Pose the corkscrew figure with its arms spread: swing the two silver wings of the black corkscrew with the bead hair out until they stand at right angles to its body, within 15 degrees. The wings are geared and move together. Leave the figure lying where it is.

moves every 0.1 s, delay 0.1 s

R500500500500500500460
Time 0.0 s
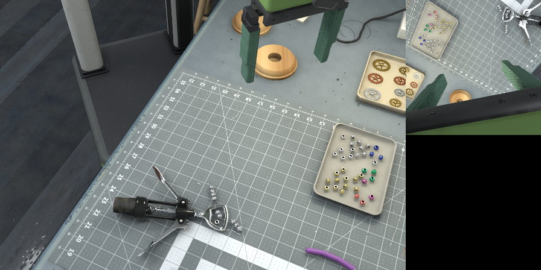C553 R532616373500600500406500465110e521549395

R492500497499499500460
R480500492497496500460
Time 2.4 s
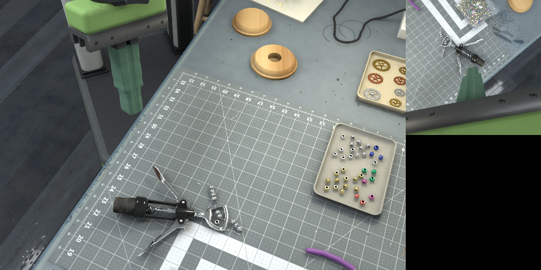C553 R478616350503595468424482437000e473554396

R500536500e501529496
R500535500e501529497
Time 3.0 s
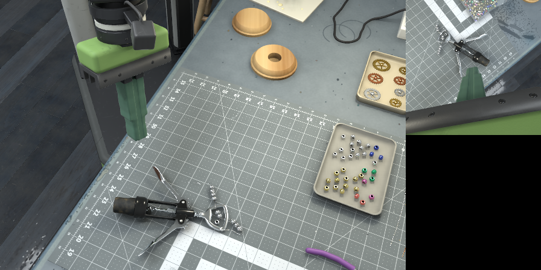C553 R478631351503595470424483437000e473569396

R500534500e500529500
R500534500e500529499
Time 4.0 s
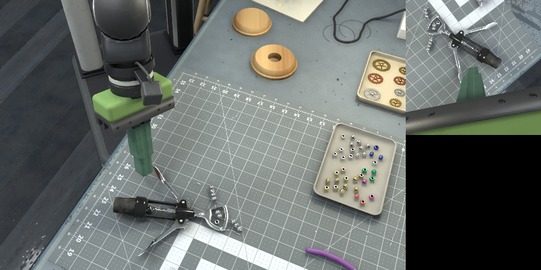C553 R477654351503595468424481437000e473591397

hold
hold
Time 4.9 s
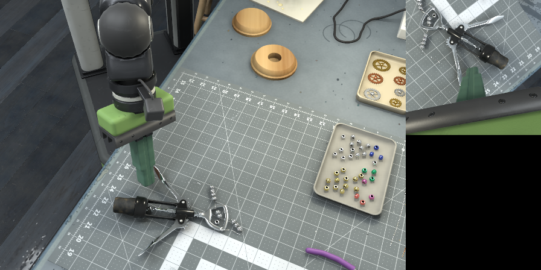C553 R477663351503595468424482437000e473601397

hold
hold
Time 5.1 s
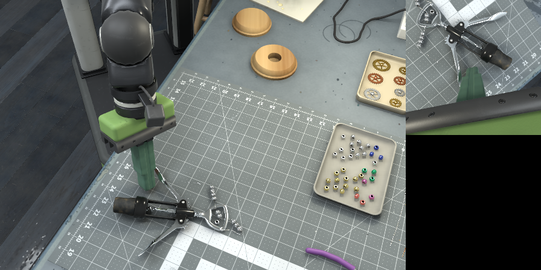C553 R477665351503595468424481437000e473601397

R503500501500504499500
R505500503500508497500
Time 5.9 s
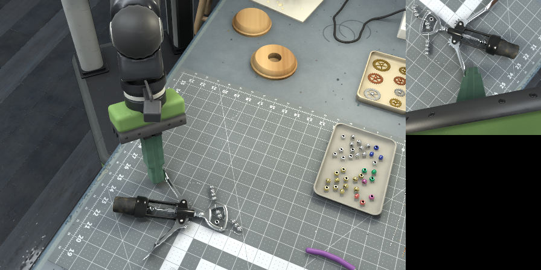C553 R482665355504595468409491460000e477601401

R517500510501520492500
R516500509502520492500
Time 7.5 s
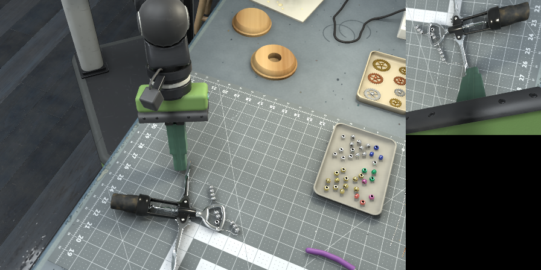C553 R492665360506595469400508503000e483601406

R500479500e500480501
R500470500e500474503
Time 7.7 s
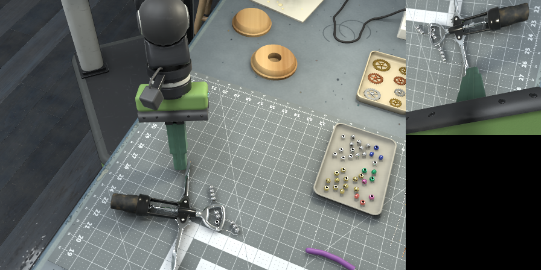C553 R492663360506595469400508503000e483598406

R500465500e499471504
R500464500e499471505
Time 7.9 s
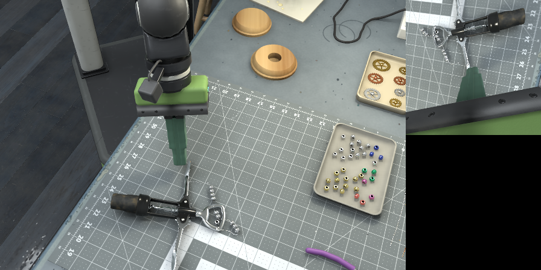C553 R492658360506595468400508503000e483593406

R500465500e499471503
R500466499e500471501
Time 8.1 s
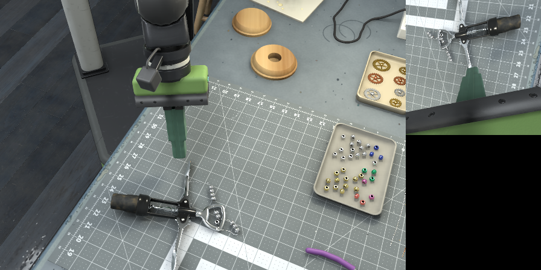C553 R492653360507594467400508503000e483588407

R500466499e500471500
R500468500e500471499
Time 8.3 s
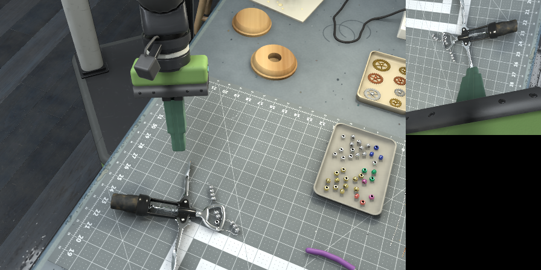C553 R492648360507594467400508503000e483583407

R500474500e501472496
R500483500e501481497
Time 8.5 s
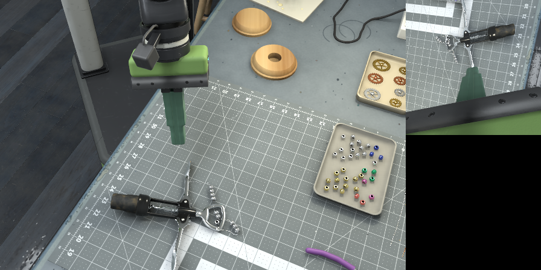C553 R492643360507594468400508503000e483579406

hold
hold
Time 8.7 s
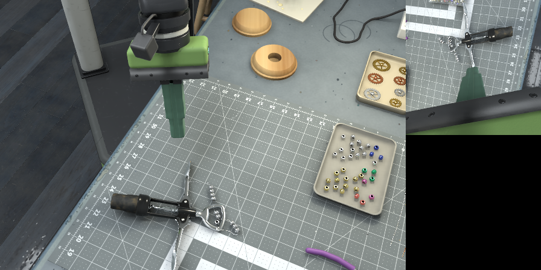C553 R492640360506595469400508503000e483576406

hold
R500500500500500500540
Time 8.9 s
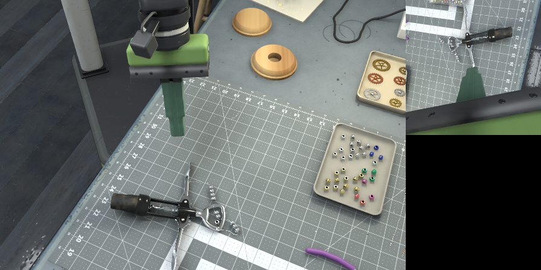C553 R492640360506595469400508503000e483576406

R500500500500500500540
R500500500500500500540
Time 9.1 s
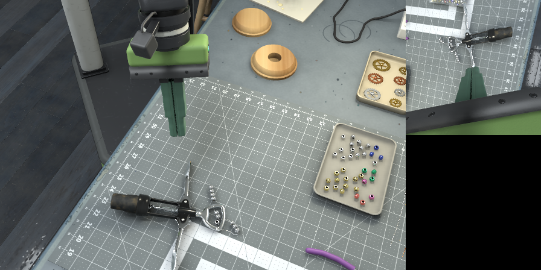C553 R492640360506595469400508503015e483576406

R500500500500500500540
R500500500500500500540
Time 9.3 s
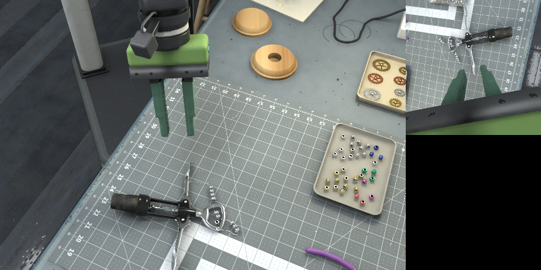C553 R492640360506595469400508503044e483576406

R500500500500500500540
R500500500500500500540
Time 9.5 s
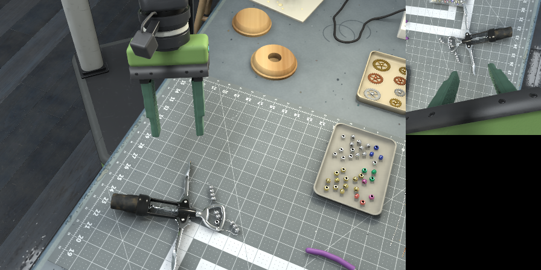C553 R492640360506595469400508503073e483576406

R500500500500500500530
hold
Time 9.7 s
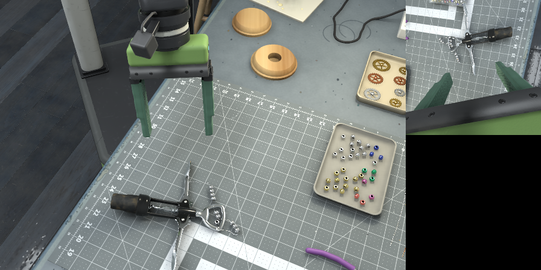C553 R492640360506595469400508503101e483576406

hold
hold
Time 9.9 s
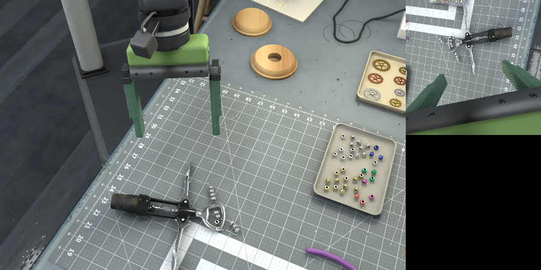C553 R492640360506595469400508503110e483576406

hold
hold
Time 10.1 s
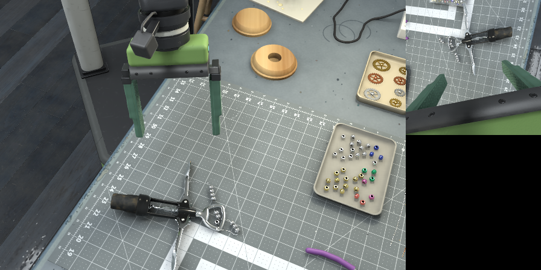C553 R492640360506595469400508503110e483576406

hold
hold
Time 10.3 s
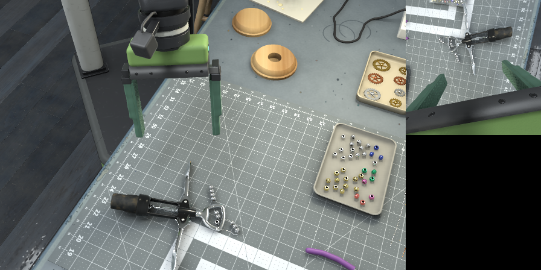C553 R492640360506595469400508503110e483576406

hold
hold
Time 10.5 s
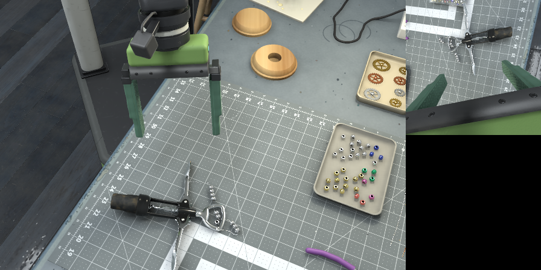C553 R492640360506595469400508503110e483576406

done
